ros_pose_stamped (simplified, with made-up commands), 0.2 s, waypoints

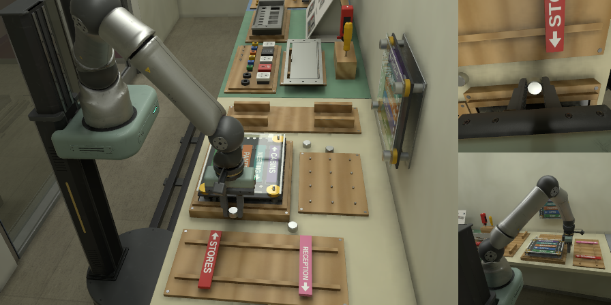R 455 -318 37, 0 0 -100, -100 0 0, 24. Base. Camera 608 -1093 786, -15 79 -59, 99 14 -7
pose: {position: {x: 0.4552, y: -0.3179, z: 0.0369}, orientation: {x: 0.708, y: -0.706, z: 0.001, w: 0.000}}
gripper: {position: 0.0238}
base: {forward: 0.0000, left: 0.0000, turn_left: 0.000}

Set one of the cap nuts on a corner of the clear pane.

pose: {position: {x: 0.4376, y: -0.3062, z: 0.0689}, orientation: {x: 0.708, y: -0.707, z: 0.001, w: 0.000}}
gripper: {position: 0.0002}
base: {forward: 0.0000, left: 0.0001, turn_left: 0.000}
